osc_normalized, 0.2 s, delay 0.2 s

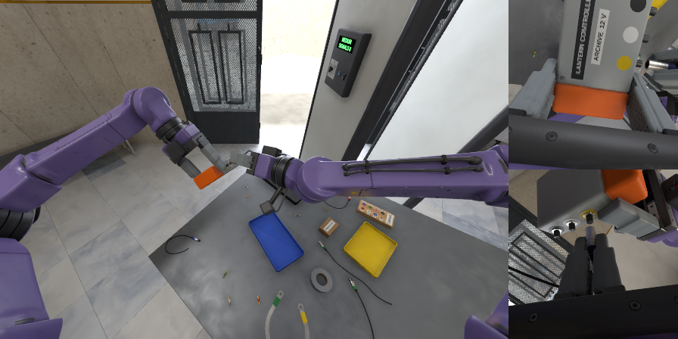R 472 46 305, 57 80 -21, -53 54 65, 9. L 453 118 271, -29 -61 -74, -2 -77 64, 72. Base. Head 0 44. Camera 132 0 592, 72 0 -69, 0 -100 0

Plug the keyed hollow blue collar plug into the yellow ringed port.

[0.001, 0.014, -0.007, 0.000, 0.000, 0.000, 0.99, 0.000, 0.000, 0.000, 0.000, 0.000, 0.000, -0.31, 0.000, 0.000, 0.000, 0.000, 0.000]
